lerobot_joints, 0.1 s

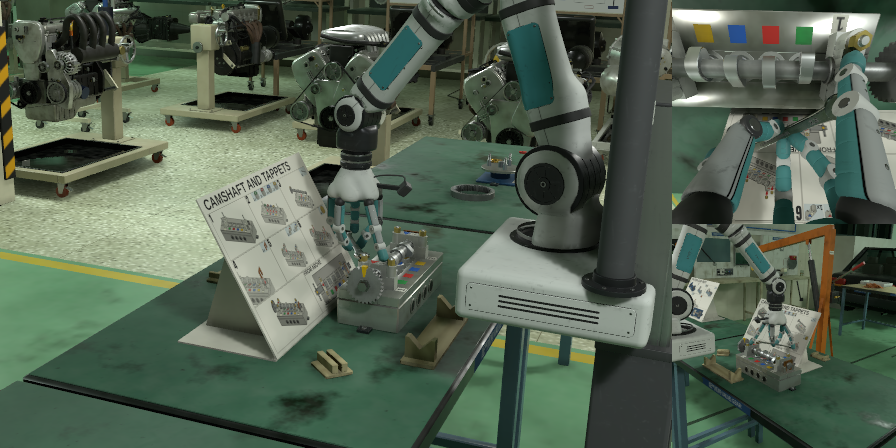R joints 14 13 127 0 40 -53, 457 -96 128, 0 0 -100, 78 63 0, 10, tips 0 -13 146, 95 -30 143, 8 11 146, -8 9 146, -89 -29 145. Torso joints 658. Base. Camera -186 1496 674, 38 -88 -29, -92 -40 3
{"j1.pos": 13.7, "j2.pos": 12.6, "j3.pos": 126.9, "j4.pos": 0.0, "j5.pos": 40.4, "j6.pos": -52.6, "grip.pos": 6, "thumb_x.pos": 0.0, "thumb_y.pos": -13.1, "thumb_z.pos": 146.4, "index_x.pos": 94.9, "index_y.pos": -30.5, "index_z.pos": 143.3, "middle_x.pos": 7.6, "middle_y.pos": 11.0, "middle_z.pos": 146.2, "ring_x.pos": -7.7, "ring_y.pos": 9.3, "ring_z.pos": 145.7, "little_x.pos": -89.3, "little_y.pos": -28.7, "little_z.pos": 144.6, "t1.pos": 658.4, "forward.pos": 0.0, "left.pos": 0.0, "turn_left.pos": 0.0}

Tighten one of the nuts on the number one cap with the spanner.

{"j1.pos": 13.4, "j2.pos": 12.1, "j3.pos": 127.5, "j4.pos": -0.1, "j5.pos": 40.3, "j6.pos": -52.0, "grip.pos": 4, "thumb_x.pos": 1.0, "thumb_y.pos": 13.0, "thumb_z.pos": 127.4, "index_x.pos": 100.3, "index_y.pos": -32.1, "index_z.pos": 139.8, "middle_x.pos": 0.7, "middle_y.pos": -9.9, "middle_z.pos": 133.1, "ring_x.pos": -4.8, "ring_y.pos": -9.8, "ring_z.pos": 134.7, "little_x.pos": -89.4, "little_y.pos": -28.7, "little_z.pos": 144.5, "t1.pos": 658.4, "forward.pos": -0.2, "left.pos": -0.1, "turn_left.pos": 0.0}
